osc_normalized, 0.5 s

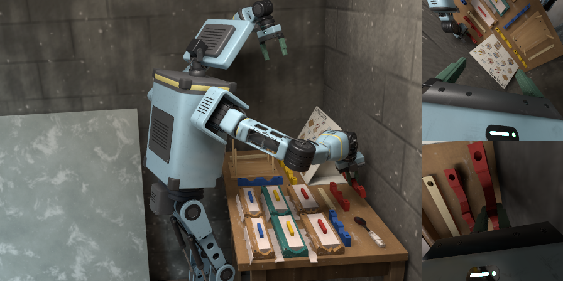R 525 -442 79, 29 3 -96, 89 -38 26, 20. L 383 -82 589, 14 -25 -96, -13 96 -26, 110. Base. Camera -777 -1731 877, 42 85 -32, 89 -46 -5

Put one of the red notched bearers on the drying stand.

[-0.499, 0.375, 0.324, 0.012, 0.062, 0.346, 0.99, 0.000, 0.000, 0.000, 0.000, 0.000, 0.000, -1.00, 0.000, 0.000, 0.000]
